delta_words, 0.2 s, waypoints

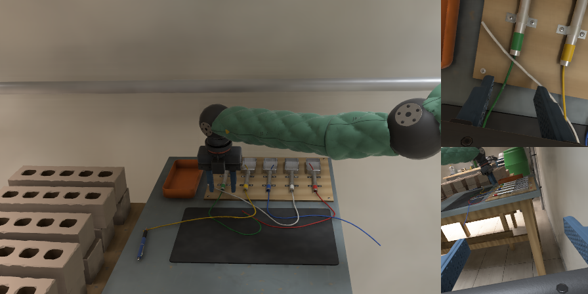R 844 613 1469, -100 7 2, 2 3 100, 110. L -26 682 1336, 3 98 20, 99 0 -13, 48. Camera 1544, -2 39 92, 100 5 0

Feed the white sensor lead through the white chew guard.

R right 1 tipaway 0 L right 30 up 19 near 13 tipaway 2
